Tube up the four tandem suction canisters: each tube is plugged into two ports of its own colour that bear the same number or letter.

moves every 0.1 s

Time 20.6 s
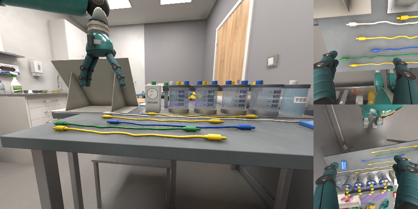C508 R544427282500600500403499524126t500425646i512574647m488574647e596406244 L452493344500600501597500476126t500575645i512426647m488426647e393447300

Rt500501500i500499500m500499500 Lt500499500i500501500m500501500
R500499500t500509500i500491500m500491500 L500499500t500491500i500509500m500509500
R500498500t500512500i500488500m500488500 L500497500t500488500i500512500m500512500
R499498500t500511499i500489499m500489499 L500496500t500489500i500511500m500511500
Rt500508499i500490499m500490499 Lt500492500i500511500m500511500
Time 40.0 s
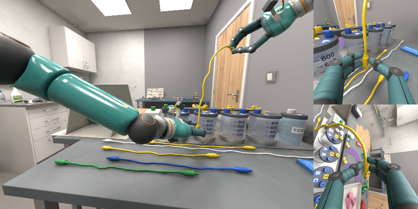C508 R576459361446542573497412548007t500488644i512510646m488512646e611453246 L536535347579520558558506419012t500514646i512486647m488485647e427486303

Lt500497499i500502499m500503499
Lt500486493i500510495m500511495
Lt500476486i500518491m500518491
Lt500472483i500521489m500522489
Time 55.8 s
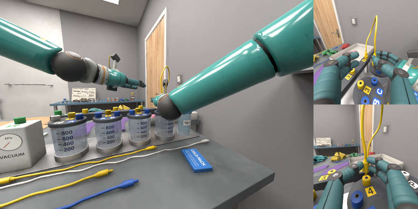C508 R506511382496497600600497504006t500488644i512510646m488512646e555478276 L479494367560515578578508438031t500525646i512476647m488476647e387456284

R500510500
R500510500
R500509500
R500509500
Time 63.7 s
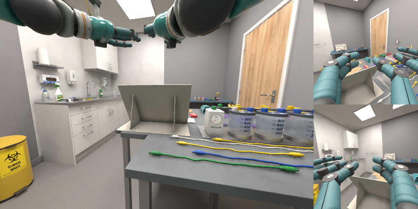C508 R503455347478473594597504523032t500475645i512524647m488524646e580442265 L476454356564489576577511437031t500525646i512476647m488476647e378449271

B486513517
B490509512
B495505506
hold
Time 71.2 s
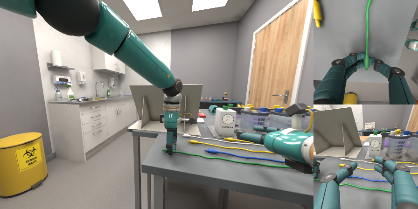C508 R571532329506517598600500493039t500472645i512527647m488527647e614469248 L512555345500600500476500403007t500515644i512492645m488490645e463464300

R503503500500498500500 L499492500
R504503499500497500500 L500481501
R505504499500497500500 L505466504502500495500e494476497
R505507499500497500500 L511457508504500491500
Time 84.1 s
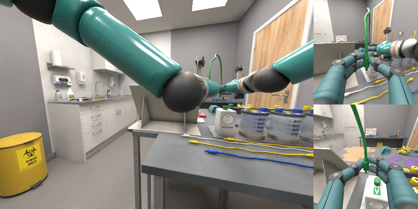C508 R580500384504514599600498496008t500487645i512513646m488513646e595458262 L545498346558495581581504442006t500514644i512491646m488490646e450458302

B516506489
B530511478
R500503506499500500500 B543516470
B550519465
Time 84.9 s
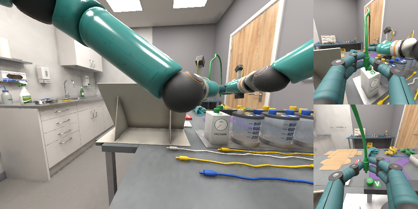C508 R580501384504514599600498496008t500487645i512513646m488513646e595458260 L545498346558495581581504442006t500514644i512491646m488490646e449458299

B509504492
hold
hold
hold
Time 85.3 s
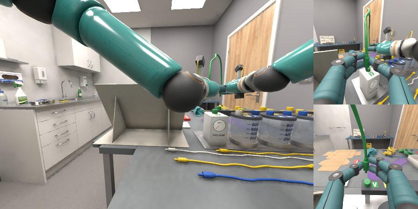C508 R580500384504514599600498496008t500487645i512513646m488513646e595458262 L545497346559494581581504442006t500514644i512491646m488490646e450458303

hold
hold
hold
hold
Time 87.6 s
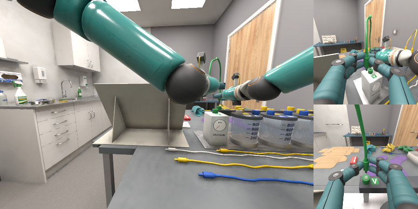C508 R581508386507516598600496493008t500487645i512513646m488513646e592463265 L545496349557497582582506444006t500514644i512491646m488490646e450456301

hold
hold
R500504500
R500509500
R499511500
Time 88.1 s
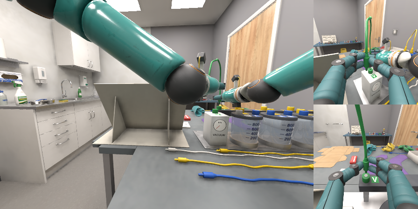C508 R581511386507517598600496493008t500487645i512513646m488513646e592464265 L545496349556497582582506444006t500514644i512491646m488490646e450456301

R499510500
R499509500501500500500
R500509499
R500509500
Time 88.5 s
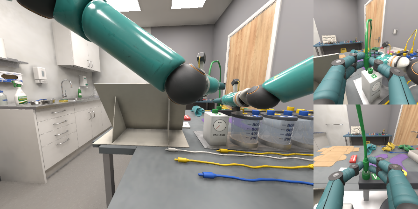C508 R581514386507515599600496493008t500487645i512513646m488513646e592468266 L545496349556497582582506444006t500514644i512491646m488490646e450456301

R500510500t500520490i500481491m500484493
R500509500t500523488i500479490m500482492
Rt500525486i500477489m500480491
hold
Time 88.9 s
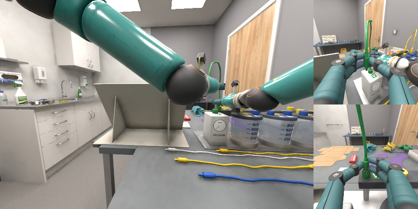C508 R581515386507515599600496493008t500488644i512513646m488513646e592469266 L545496349556497582582506444006t500514644i512491646m488490646e451456302

hold
R500510500t500530481i500473485m500475487
R500513500t500531481i500472485
R500517500t500531480
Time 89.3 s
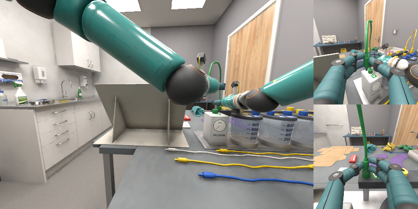C508 R581515387508514599600496493007t500488644i512513646m488512646e592470266 L545496349556497582582506444006t500514644i512491646m488490646e451456302

R499520500m500474487 L500500501
R499523499i500473486
R499522500
R499523500
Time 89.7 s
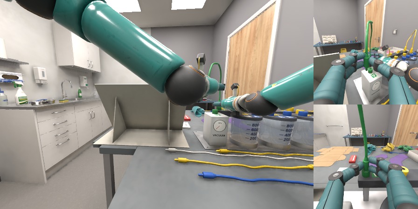C508 R581517387508512599600496492007t500488644i512513646m488512646e591472267 L545496349556497582582506444006t500514644i512491646m488490646e451456302

R499522500
R499517500
R499512500
R500507500
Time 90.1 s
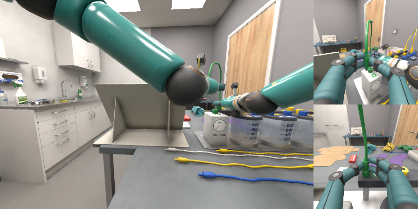C508 R581516387508514599600496493007t500488644i512513646m488512646e591471266 L545496349557497582582506444006t500514644i512491646m488490646e451456302

R500504500 L501497502500500500500
hold
R499504500
hold
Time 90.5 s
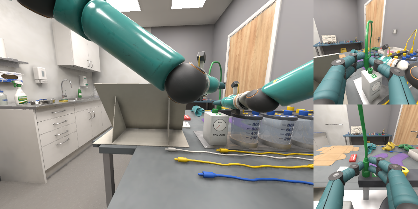C508 R581516386508515599600496493007t500489644i512513646m488512646e592470266 L545495349557497582582506444006t500514644i512491646m488490646e450455302

hold
Rt500524486i500479490m500480490
Rt500509496i500492497m500493497
Rt500499500i500501500m500501500
Rt500498500i500502500m500502500
Rt500497500i500503500m500503500
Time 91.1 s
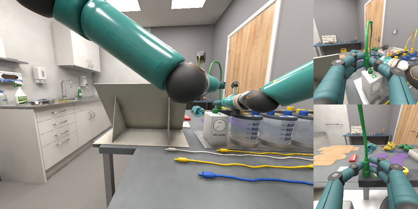C508 R581516386508515599600496493012t500486644i512516647m488515646e592470266 L545495349556497582582506444006t500514644i512491646m488490646e450455301

R500504500499500500500t500496500i500503500m500503500
Rt500491501i500508500m500508500
Rt500492501i500507500m500509500
Rt500494501i500504500
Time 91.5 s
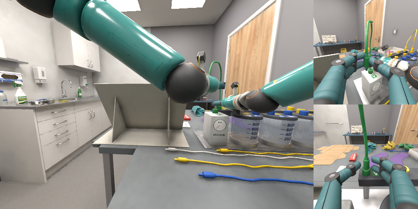C508 R580517386508516598600496493026t500479645i512522647m488522646e592470266 L545495349556497582582506444006t500514644i512491646m488490646e450455301

Rm500502500
hold
R500501497t500499500 L502503501
R500499493 L505503503
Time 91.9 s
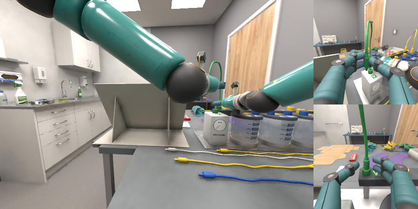C508 R580517386507516598600496493030t500476645i512523647m488524646e592469266 L545495349556497582582506444006t500514644i512491646m488490646e451456301

R500496487 L509504504
R500492481 L514506507
R509481476 L521511514
R520469474 L527514521
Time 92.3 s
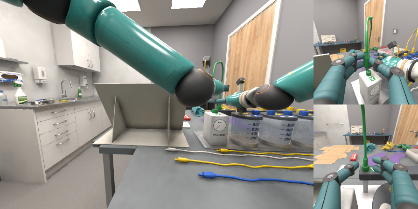C508 R582512378508516598600496493031t500476645i512523647m488524646e598462261 L551498353556497583583505444006t500514644i512491646m488490646e456459301

R524467478 L528514529499500501500
R522471483 L524513533
R518476488 L515515525
R514481491 L507516513500500500500
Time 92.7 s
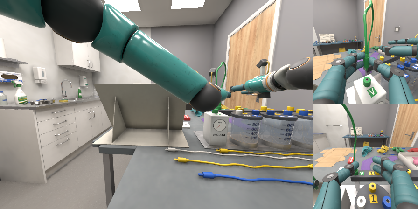C508 R591498370508516598600496493031t500476645i512523647m488524646e607451250 L561504365556498583583506444006t500514644i512491646m488490646e466468299

R509488494 L502513505
R506493496 L500508501
hold
L500502500
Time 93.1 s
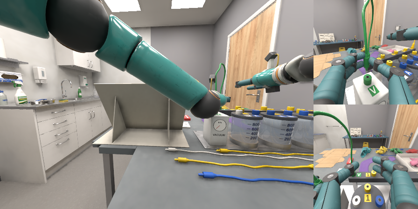C508 R594494368508516598600496493031t500476645i512523647m488524646e609449247 L562508366556498583583506444006t500514644i512491646m488490646e467472299

hold
R500500500
R500500500 L500501500
L501504500499500501500
L501507499499500502500
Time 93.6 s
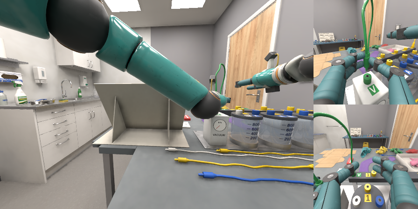C508 R594494368508516598600496493031t500476645i512523647m488524646e609449247 L562509366556499583583506444006t500514644i512491646m488490646e468472299

L501510499499500502500
L501511499
L500509500
L500507500
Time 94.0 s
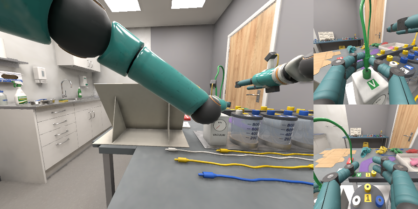C508 R594494368508516598600496493031t500476645i512523647m488524646e609449247 L562513366556501583583507444006t500514644i512491646m488490646e468474298

L500507500
L500508500
L500509500499500501500
L500511500
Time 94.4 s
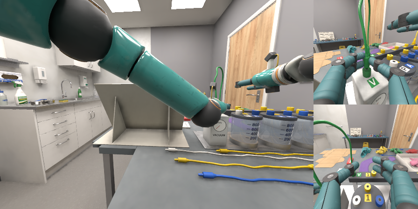C508 R594494368508516598600496493031t500476645i512523647m488524646e609449248 L562515366556500583583507444006t500515644i512491646m488490646e469476298

hold
hold
L499507500
hold
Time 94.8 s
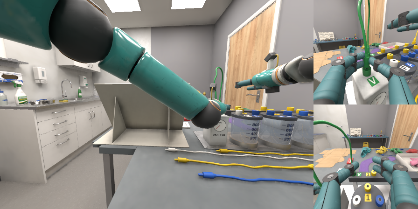C508 R594495368508516598600496493031t500476645i512523647m488524646e609449248 L562515366556500583583507444007t500515644i512491646m488490646e469477298

hold
L500510500t500470483i500523487m500523488
L500514500t500468481i500525486m500525487
L500517500t500467480m500525486
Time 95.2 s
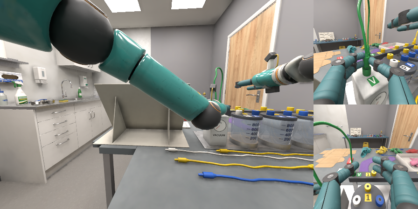C508 R594495368508516598600496493031t500476645i512523647m488524646e609449248 L563516366556499583583507444006t500514644i512491646m488490646e469477298

L499521500i500526485
L499524500
L500523500
hold
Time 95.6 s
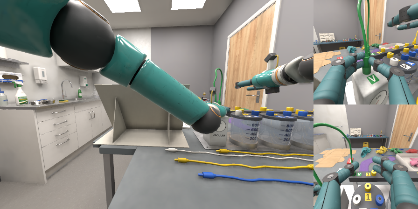C508 R594495368508516598600496493031t500476645i512523647m488524646e609450248 L563517366556498583583507445006t500514644i512491646m488490646e470480298

L499522500
L499517500496501502500
L499512500
L500508501
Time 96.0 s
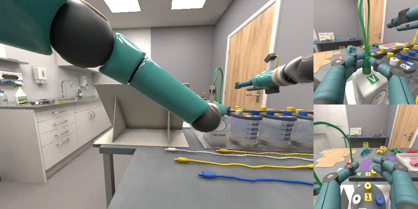C508 R594495368508516598600496493031t500476645i512523647m488524646e609449248 L563517366556499583583507444006t500514644i512491646m488490646e470479298

L500505501
L499504501
hold
hold
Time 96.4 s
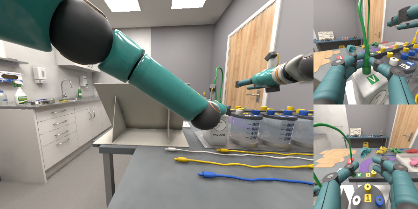C508 R594494368508516598600496493031t500476645i512523647m488524646e609449248 L562516366556500583582507444006t500514644i512491646m488490646e469477299

hold
Lt500468480i500525486
Lt500477487i500516491m500517491
Lt500495497i500499498m500500498
R500502501 Lt500509501i500487501m500488501
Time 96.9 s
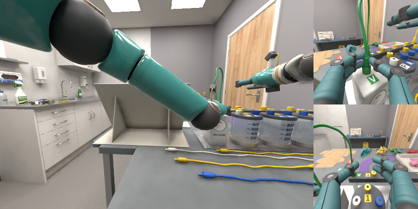C508 R594494368508516598600496493031t500476645i512523647m488524646e609449247 L563517366556501583582507444009t500515644i512489645m488488645e469477298

Lt500511502i500485501m500486501
Lt500511502i500486501m500487501
L500501500t500505501i500494501m500494501
Lt500501500i500499500m500499500
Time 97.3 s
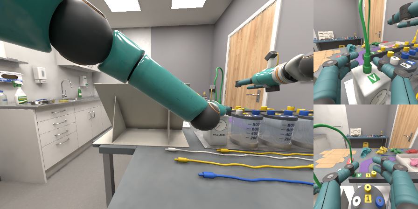C508 R594494368508516598600496493031t500476645i512523647m488524646e609449247 L562517366556501583582507444033t500525645i512475647m488475647e469478298

hold
L498501498i500501500
L496500494
L492499489
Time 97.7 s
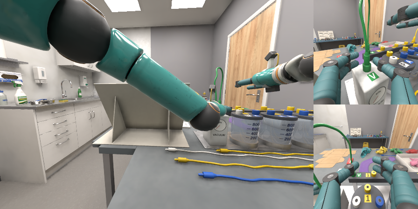C508 R594494368508516598600496493031t500476645i512523647m488524646e609449247 L561517364556501583582507444032t500525645i512476647m488476646e468477299

L490498485500501500500
L492497484499507502500
L497498483498513503500
L500499484497516504500
